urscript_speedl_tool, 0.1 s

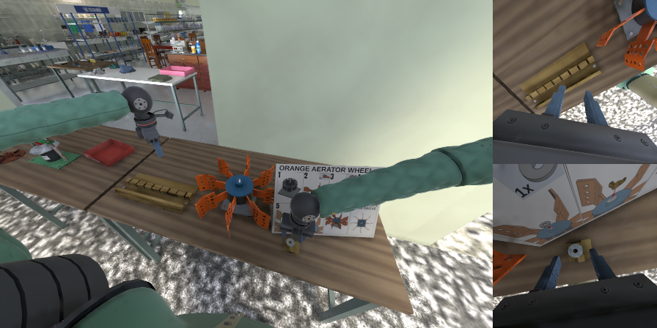R 179 637 289, 0 100 0, 96 0 -28, 55. L -363 414 549, 0 100 -1, 48 -1 -88, 36. Base. Camera 697, 0 66 75, 100 0 0

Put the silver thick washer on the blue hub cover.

speedl(in_tool([-0.013, -0.005, 0.058, 0.07, -0.03, 0.00]), a=5) # right
rq_move(128) # right
speedl(in_tool([0.000, 0.000, 0.000, 0.00, 0.00, 0.00]), a=5) # left
rq_move(171) # left
set_base([0.000, 0.000, 0.00])
